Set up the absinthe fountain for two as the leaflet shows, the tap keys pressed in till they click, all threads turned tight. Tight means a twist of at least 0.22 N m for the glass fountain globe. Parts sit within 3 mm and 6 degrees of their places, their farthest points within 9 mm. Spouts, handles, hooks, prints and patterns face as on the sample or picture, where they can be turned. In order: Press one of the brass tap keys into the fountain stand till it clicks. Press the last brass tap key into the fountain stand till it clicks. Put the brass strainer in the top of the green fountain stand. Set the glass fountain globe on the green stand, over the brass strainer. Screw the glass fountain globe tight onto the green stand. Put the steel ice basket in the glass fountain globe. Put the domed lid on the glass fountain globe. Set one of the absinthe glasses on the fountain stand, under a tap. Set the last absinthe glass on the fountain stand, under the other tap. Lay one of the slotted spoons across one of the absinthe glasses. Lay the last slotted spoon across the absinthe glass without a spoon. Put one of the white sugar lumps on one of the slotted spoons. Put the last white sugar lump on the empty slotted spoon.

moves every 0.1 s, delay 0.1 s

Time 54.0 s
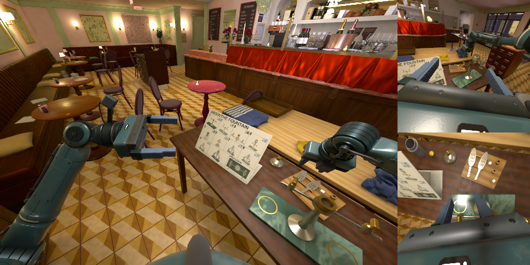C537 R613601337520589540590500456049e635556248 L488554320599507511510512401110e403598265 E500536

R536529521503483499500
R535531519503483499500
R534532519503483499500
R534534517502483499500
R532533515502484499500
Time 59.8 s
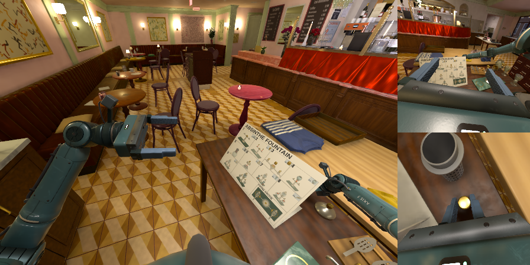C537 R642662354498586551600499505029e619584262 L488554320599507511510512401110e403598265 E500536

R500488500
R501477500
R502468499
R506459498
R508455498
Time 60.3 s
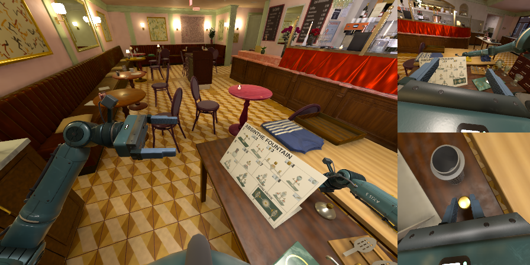C537 R643651354498586551600499505029e625577257 L488554320599507511510512401110e403598265 E500536

R503455499
R496460501
R493471502
R494483501
R496494501
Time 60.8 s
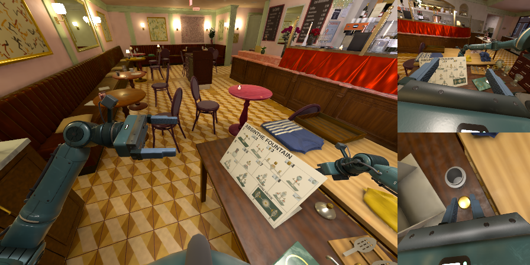C537 R642630354498586551600499505029e631568253 L488554320599507511510512401110e403598265 E500536

R499498500
R500500500
hold
B500500499
B498500493
B495501482
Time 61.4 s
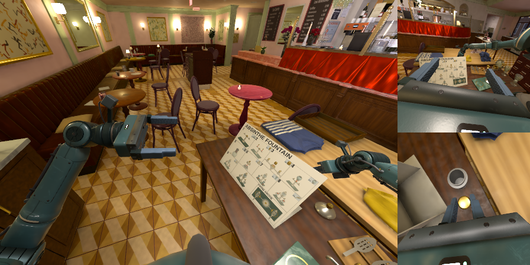C537 R642630354498586551600499505029e631568252 L488554320599507511510512401110e404597265 E500536

B492501468
B489502455
B487502445
B485502436
B483503429
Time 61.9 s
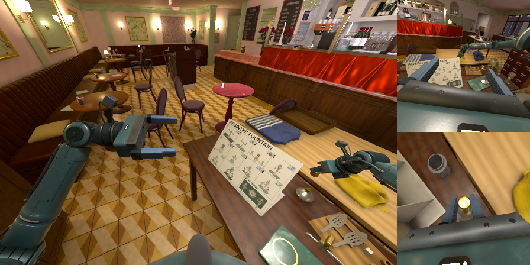C537 R642630354498586551600499505029e631568253 L488554320599507511510512401110e403597265 E500536

B482503425
B482503425
B482503425
B483503430
B484503435
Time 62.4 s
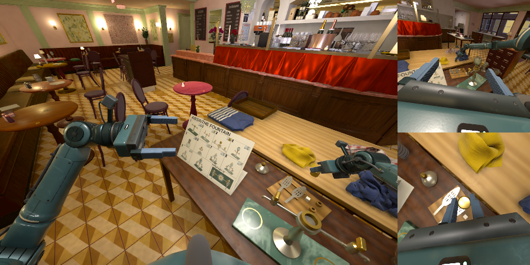C537 R642630354498586551600499505029e631568249 L488554320599507511510512401110e404598267 E500536

B486503443
B489502454
B492501465
B495500478
B498500491
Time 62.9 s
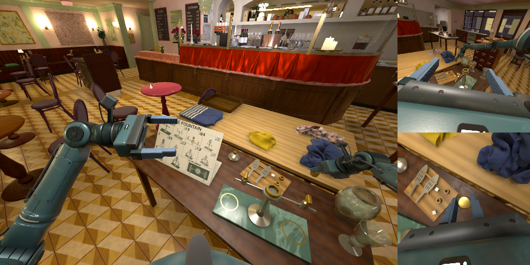C537 R642630354498586551600499505029e631568252 L488554320599507511510512401110e404598266 E500536

hold
hold
hold
hold
R495498498500498500500
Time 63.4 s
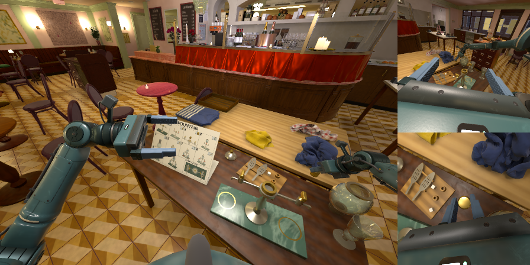C537 R642630354498586551600499505029e631568253 L488554320599507511510512401110e403598265 E500536

R488494496500495500500
R478489493500492500500
R468484489500488500500
R459479486500485500500
R455476484500484501500
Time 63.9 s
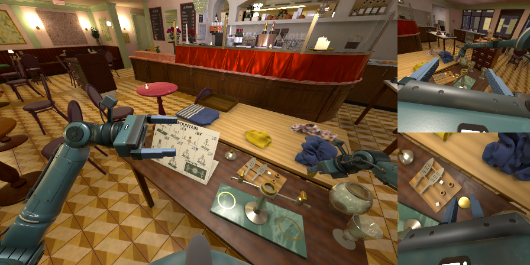C537 R628623349490586550597498523029e634562248 L488554320599507511510512401110e403598265 E500536

R453474482500483501500
R454474481500483501500
R455475479499484500500
R454476476499485500500
R455477475500486501500
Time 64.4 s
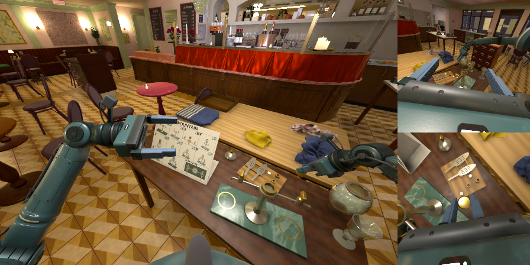C537 R603609339475586544586499550029e637552243 L488554320599507511510512401110e403598265 E500536

R455479473500486501500
R456483471500487501500
R457488469500487500500
R461494471500488500500
R467497474499489501500
